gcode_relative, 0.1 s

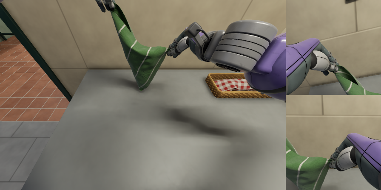R 552 -97 274, 47 49 -74, 88 -32 34, 0, tips 13 43 124, 20 52 126, 3 46 125, -12 47 121. L 597 97 399, 32 -34 -88, -94 -18 -28, 0, tips 17 -46 125, 22 -56 127, 3 -51 127, -13 -47 122. Base. Head 0 49. Camera 178 0 464, 66 0 -75, 0 -100 0

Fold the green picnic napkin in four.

T1 G91 G1 X0.6 Y-2.9 Z3.7 A-1.3 B0.1 C1.1 S0.0
T2 G91 G1 X-1.9 Y2.7 Z-3.4 A-0.4 B0.9 C1.7 S0.0
